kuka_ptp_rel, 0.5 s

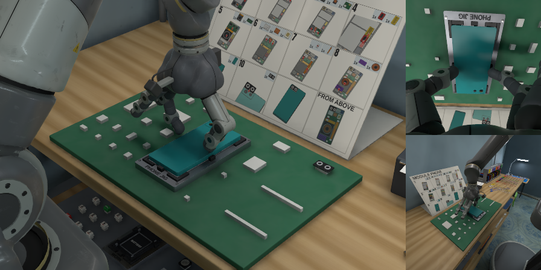R joints -3 35 28 111 -37 46 -61, 513 226 55, 0 1 -100, -9 100 1, 57, tips 0 -41 166, 30 124 157, 0 39 169, -30 125 157. Torso joints 775. Base. Camera -72 -533 692, 52 65 -55, 77 -63 -2

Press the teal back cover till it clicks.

PTP_REL {A1 -0.53, A2 0.96, A3 -0.63, A4 0.23, A5 -0.40, A6 -1.38, A7 1.08}
GRIP(35.3)
SET_thumb({thumb_x 0.0, thumb_y 6.1, thumb_z -0.3})
SET_middle({middle_x 0.0, middle_y -7.0, middle_z 0.4})
